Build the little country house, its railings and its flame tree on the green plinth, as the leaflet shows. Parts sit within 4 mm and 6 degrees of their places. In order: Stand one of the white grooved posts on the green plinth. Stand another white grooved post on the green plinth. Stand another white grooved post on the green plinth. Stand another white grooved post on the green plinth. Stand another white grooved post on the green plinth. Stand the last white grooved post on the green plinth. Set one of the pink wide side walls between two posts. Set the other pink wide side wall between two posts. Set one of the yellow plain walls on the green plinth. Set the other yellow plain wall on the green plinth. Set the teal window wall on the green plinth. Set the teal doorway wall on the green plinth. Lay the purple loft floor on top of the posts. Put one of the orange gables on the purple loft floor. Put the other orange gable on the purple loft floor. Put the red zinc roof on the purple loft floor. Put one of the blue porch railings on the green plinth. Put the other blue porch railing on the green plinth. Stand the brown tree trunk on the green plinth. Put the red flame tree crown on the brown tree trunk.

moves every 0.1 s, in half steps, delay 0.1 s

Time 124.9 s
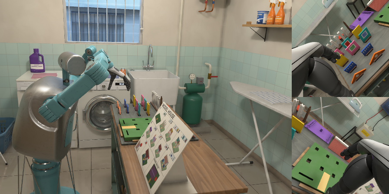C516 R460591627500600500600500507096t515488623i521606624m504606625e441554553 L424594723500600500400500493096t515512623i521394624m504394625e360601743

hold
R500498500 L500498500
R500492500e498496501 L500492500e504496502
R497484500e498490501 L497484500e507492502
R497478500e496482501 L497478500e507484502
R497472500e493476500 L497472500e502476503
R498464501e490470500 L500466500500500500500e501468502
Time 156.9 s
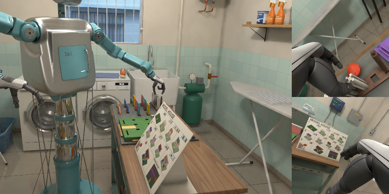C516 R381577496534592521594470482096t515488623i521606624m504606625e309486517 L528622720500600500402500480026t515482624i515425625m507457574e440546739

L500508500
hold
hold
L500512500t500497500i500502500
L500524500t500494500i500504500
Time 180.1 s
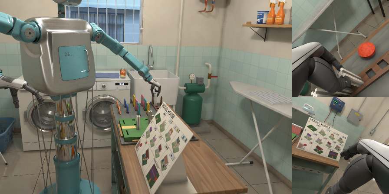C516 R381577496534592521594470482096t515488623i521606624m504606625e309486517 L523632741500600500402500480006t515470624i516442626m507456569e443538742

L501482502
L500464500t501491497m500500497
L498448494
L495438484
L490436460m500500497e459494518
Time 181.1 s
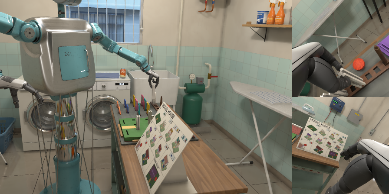C516 R381577496534592521594470482096t515488623i521606624m504606625e309486517 L517609721500600500402500480006t515470624i516442626m507456564e431537747

L471488397e516518488
L469492398m500499499e526516485
L469494398e535518479
L469496398e538524474
L469498398
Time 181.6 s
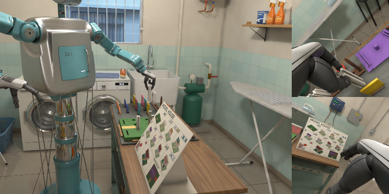C516 R381577496533592521594470482096t515488623i521606624m504606625e309486517 L509606693500600500402500480007t515470624i516442626m507455563e436543743

L469502398
L469504398
L469504398
L470506395
L470508395
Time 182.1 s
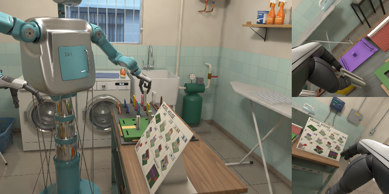C516 R381577496533592521594470482096t515488623i521606624m504606625e309486517 L501607666500600500402500480007t515470624i516442626m507455563e444557729

L469510398
L469514398
L471520400e503544410
L470528403e500534413
L474538415
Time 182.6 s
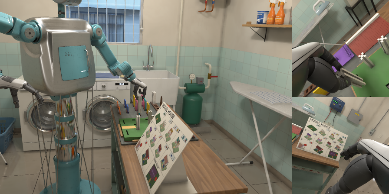C516 R381577496533592521594470482096t515488623i521606624m504606625e309486517 L492612636500600500402500480007t515470624i516442626m507455563e446575700

L478546429
L485548456
L493542480
L499526496
hold
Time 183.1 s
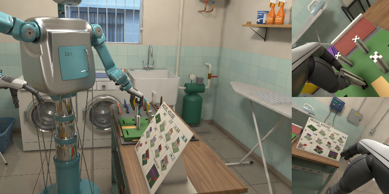C516 R381577496533592521594470482096t515488623i521606624m504606625e309486517 L489622625500600500402500480007t515470624i516442626m507455563e443579690

hold
hold
L498504501500498503500
L498508501498498504500
L497508500500498503500
L498506501
